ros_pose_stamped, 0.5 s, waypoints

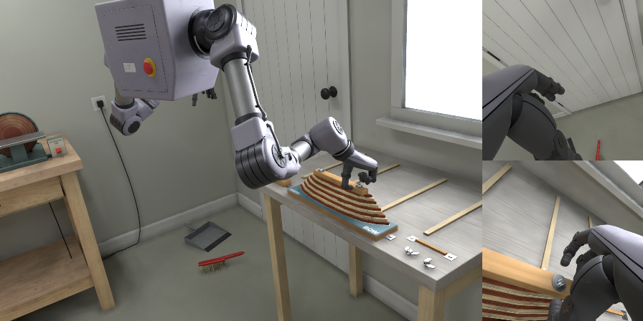R 299 -427 106, -1 0 -100, 82 -57 -1, 29, tips 15 15 110, 23 75 110, 5 43 72, -11 41 63, -27 37 57. L 459 354 294, 1 0 -100, -100 1 -1, 96, tips 15 12 123, 26 -105 124, 5 -106 125, -16 -106 122, -39 -100 104. Base. Camera -726 -909 661, 68 63 -36, 64 -76 -13
right_pose: {position: {x: 0.2993, y: -0.4266, z: 0.1057}, orientation: {x: -0.886, y: -0.465, z: 0.006, w: 0.001}}
right_gripper: {position: 0.0288}
right_thumb: {thumb_x: 0.0153, thumb_y: 0.0154, thumb_z: 0.1100}
right_index: {index_x: 0.0234, index_y: 0.0750, index_z: 0.1104}
right_middle: {middle_x: 0.0050, middle_y: 0.0434, middle_z: 0.0718}
right_ring: {ring_x: -0.0114, ring_y: 0.0406, ring_z: 0.0634}
right_little: {little_x: -0.0270, little_y: 0.0374, little_z: 0.0568}
left_pose: {position: {x: 0.4594, y: 0.3538, z: 0.2937}, orientation: {x: -0.702, y: 0.712, z: -0.002, w: 0.004}}
left_gripper: {position: 0.0960}
left_thumb: {thumb_x: 0.0150, thumb_y: 0.0122, thumb_z: 0.1230}
left_index: {index_x: 0.0259, index_y: -0.1054, index_z: 0.1244}
left_middle: {middle_x: 0.0050, middle_y: -0.1062, middle_z: 0.1253}
left_ring: {ring_x: -0.0161, ring_y: -0.1063, ring_z: 0.1217}
left_little: {little_x: -0.0393, little_y: -0.1002, little_z: 0.1037}
base: {forward: 0.0000, left: 0.0000, turn_left: 0.000}

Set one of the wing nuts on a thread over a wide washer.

right_pose: {position: {x: 0.3004, y: -0.4286, z: 0.1177}, orientation: {x: -0.886, y: -0.465, z: 0.006, w: 0.001}}
right_gripper: {position: 0.0333}
right_thumb: {thumb_x: 0.0153, thumb_y: 0.0134, thumb_z: 0.1110}
right_index: {index_x: 0.0238, index_y: 0.0791, index_z: 0.1119}
right_middle: {middle_x: 0.0050, middle_y: 0.0438, middle_z: 0.0734}
right_ring: {ring_x: -0.0115, ring_y: 0.0398, ring_z: 0.0659}
right_little: {little_x: -0.0273, little_y: 0.0375, little_z: 0.0585}
left_pose: {position: {x: 0.4596, y: 0.3537, z: 0.2936}, orientation: {x: -0.702, y: 0.712, z: -0.002, w: 0.004}}
left_thumb: {thumb_x: 0.0150, thumb_y: 0.0120, thumb_z: 0.1231}
left_little: {little_x: -0.0397, little_y: -0.1001, little_z: 0.1038}
